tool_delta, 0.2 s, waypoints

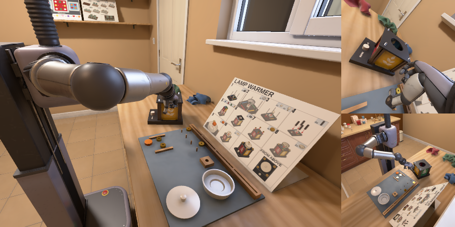R -1 332 655, -5 100 8, 46 -5 89, 28, tips 13 11 90, 13 68 91, 5 37 62, -8 33 55. Base. Camera 458, 1 47 88, 100 -2 0

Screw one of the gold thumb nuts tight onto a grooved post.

R473409533502491551501t500500500i499500499m500500499r500499500 B500500500
